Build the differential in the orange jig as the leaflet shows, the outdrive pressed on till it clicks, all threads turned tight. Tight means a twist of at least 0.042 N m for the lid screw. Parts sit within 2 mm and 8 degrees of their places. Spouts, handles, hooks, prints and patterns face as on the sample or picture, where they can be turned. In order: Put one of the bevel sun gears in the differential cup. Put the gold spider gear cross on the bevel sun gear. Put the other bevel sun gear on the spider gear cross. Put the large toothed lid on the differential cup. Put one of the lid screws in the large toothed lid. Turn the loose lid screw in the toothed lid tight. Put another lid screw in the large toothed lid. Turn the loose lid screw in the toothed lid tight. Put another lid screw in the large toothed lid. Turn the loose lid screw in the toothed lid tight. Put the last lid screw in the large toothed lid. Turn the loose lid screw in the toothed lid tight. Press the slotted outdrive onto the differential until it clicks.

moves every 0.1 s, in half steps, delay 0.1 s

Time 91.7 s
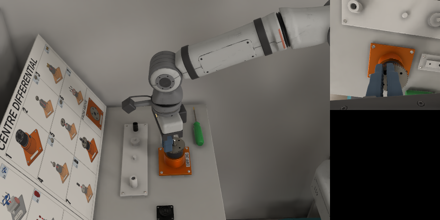C540 R497683426500600500492500600006e585596423

R499500502500510500505
R498500499501450502500
R499500496501408502500
R502498493500388500500
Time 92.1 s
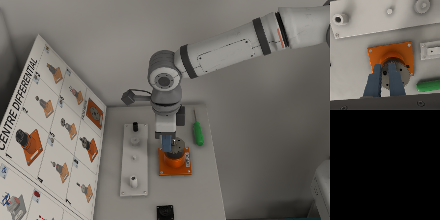C540 R497683426500600500487500599011e586596423

R505498494500380500500
R505500494500378500500
R507500496500378500500
R508500498500380500500
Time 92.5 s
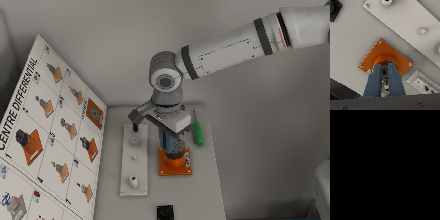C540 R498683425500600500416500554011e586595423

R508500500501384502500
R506500500501396502490
R504498499500440500500
R500498500500494500500
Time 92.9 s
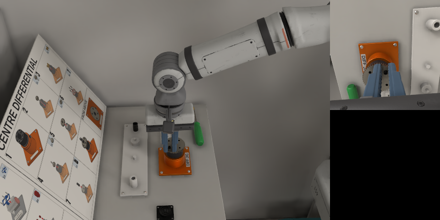C540 R499683425500600500402500480011e587595423

R496500499500550500500
R496500501500588500500
R494500502500608500500
R492500502500618500500
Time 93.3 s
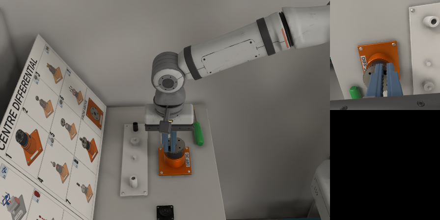C540 R498683424500600500402500521006e587595423

R493500504500622500500
R494500506500622500500
R496500507500620500500
R496500507500616500500
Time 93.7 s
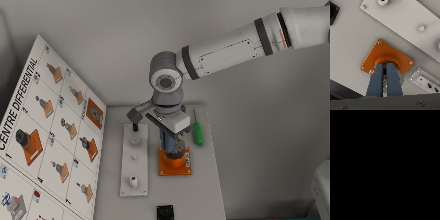C540 R497683425500600500454500589006e586596423

R498500507500598500500
R498500507500570500510
R499500502500510500504
R498500501501452502500
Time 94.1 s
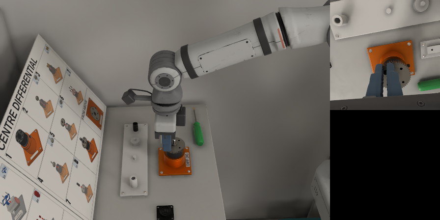C540 R497683426500600500512500599009e585596423

R501500496501408502500
R502498493500388500500
R505498494502380499500
R505500494500378500500
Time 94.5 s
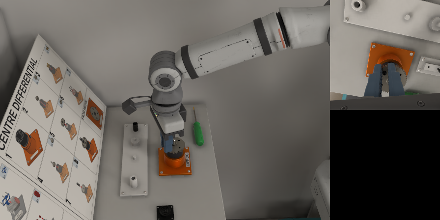C540 R497683425500600500448500585009e586596423

R507500496500378500500
R508500498500380500500
R508498498500384500500
R506500500500396500491
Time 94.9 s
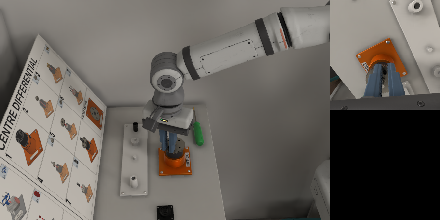C540 R498683425500600500401500514009e587595423

R502500499501440502500
R500500500501494502500
R498498501500550500500
R496498499500588500500
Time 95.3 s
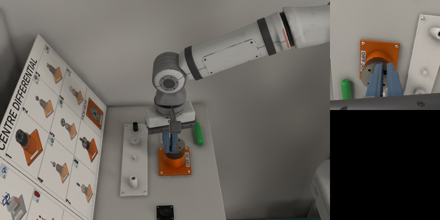C540 R499683425500600500401500485006e587595422

R494498502500608500500
R494498502500616500500
R493498504500620500500
R494498506500622500500
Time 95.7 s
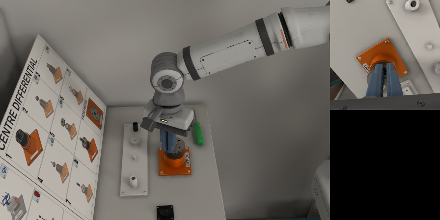C540 R498684425500600500420500560006e586595423

R496498507498622501500
R496498507500618500500
R496498507500600500500
R498498507501570502510
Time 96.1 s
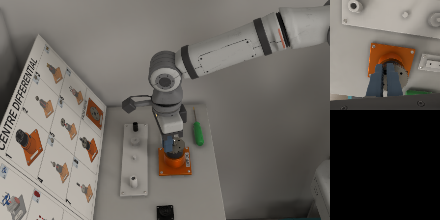C540 R497684426501600500493500600006e585596423

R497498503501510502505
R498498501502450501500
R499498498502406499500
R504500493500386500500
